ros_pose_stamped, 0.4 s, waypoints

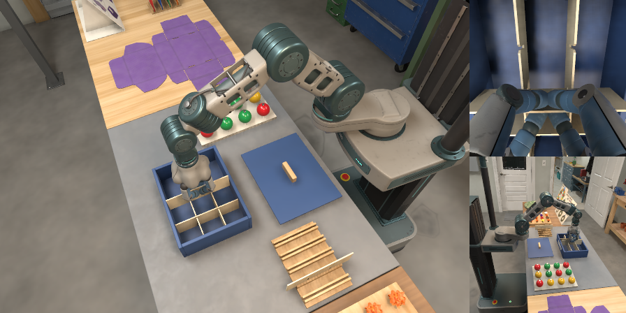R 661 5 93, -1 -1 -100, -75 66 0, 4, tips 0 -10 157, 11 0 157, 0 12 157, -13 0 156. Base. Camera 662 509 931, -14 -56 -82, -94 33 -7
pose: {position: {x: 0.6609, y: 0.0053, z: 0.0925}, orientation: {x: 0.411, y: -0.911, z: 0.002, w: 0.009}}
gripper: {position: 0.0036}
thumb: {thumb_x: 0.0000, thumb_y: -0.0102, thumb_z: 0.1569}
index: {index_x: 0.0105, index_y: 0.0000, index_z: 0.1570}
middle: {middle_x: 0.0000, middle_y: 0.0124, middle_z: 0.1567}
ring: {ring_x: -0.0127, ring_y: 0.0000, ring_z: 0.1561}
base: {forward: 0.0000, left: 0.0000, turn_left: 0.000}

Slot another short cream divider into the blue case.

pose: {position: {x: 0.6616, y: 0.0064, z: 0.0597}, orientation: {x: 0.412, y: -0.911, z: 0.004, w: 0.009}}
gripper: {position: 0.0000}
thumb: {thumb_x: 0.0000, thumb_y: 0.0046, thumb_z: 0.1482}
index: {index_x: -0.0124, index_y: 0.0000, index_z: 0.1424}
middle: {middle_x: 0.0000, middle_y: -0.0103, middle_z: 0.1429}
ring: {ring_x: 0.0082, ring_y: 0.0000, ring_z: 0.1427}
